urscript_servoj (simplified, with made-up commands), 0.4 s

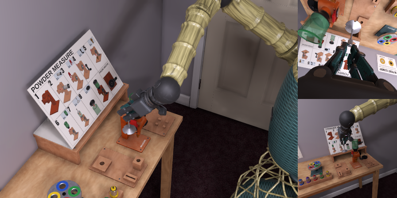R joints 127 -2 73 91 86 81 -77, 735 263 292, 65 -13 -75, 20 98 1, 13. Torso joints 549. Base. Camera 415 1183 1320, 18 -69 -70, -97 -25 0
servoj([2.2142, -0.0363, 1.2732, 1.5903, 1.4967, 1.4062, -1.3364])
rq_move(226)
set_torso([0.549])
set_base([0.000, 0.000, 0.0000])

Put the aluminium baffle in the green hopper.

servoj([2.3050, 0.0642, 1.3277, 1.6686, 1.5691, 1.4608, -1.3810])
rq_move(238)
set_base([0.000, 0.000, -0.0003])
